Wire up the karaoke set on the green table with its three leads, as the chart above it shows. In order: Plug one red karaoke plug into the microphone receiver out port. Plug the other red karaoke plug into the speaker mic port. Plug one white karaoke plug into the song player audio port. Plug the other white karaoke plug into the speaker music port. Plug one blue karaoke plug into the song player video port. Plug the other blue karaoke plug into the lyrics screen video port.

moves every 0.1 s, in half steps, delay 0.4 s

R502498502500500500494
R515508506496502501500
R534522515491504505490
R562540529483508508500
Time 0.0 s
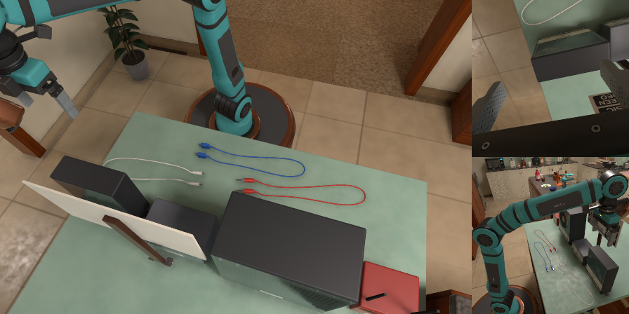C560 R396622356500600500594500467110

R585554541476512511491
R600564545472514512500
R606570546470516512490
R606572548470516514500
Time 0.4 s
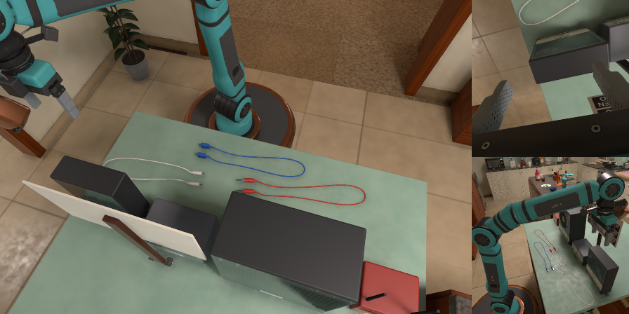C560 R400625358498600496594500465094

R604572548470516514490
R604570550471514516500
R604570550471514516490
R604570550471514516500
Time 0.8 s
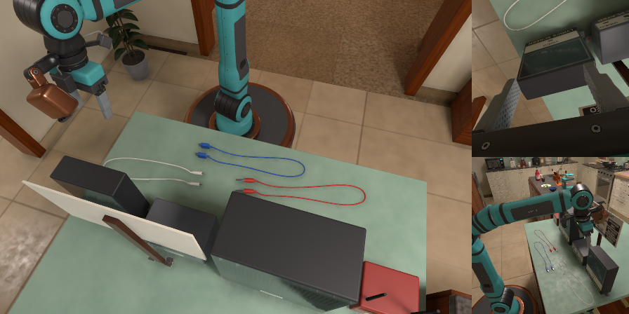C560 R415635364492598483591500458075

R604570550471516516490
R604570552473516516500
R604570552473514516491
R598566549475512517500
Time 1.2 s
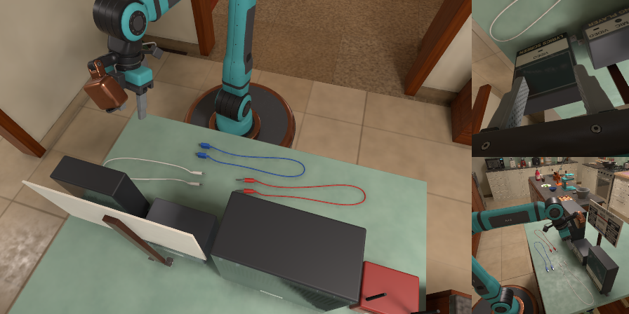C560 R432648372481593468587501450055

R588560545478512515500
R579554540480512515493
R571550537482510513500
R566546534482510511500
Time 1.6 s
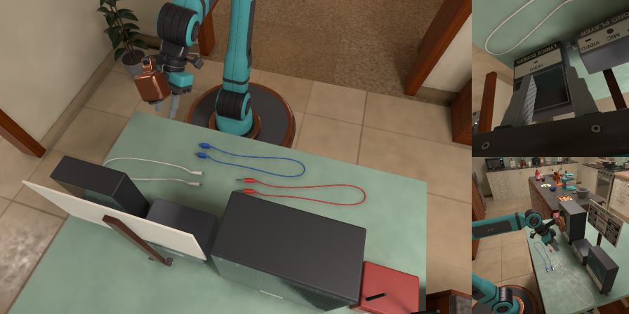C560 R449660381468584456582501442036

R549534525487506508500
R528518512
R512506504
hold
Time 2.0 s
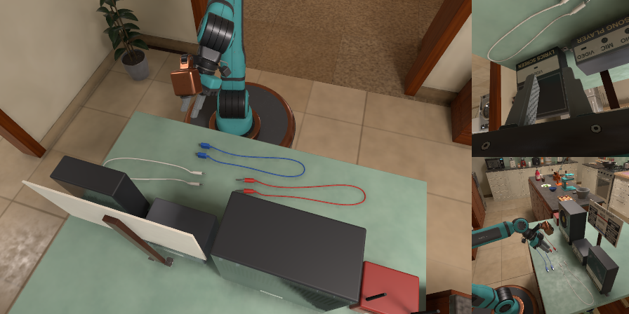C560 R462669388458575449577501437029

hold
hold
hold
hold
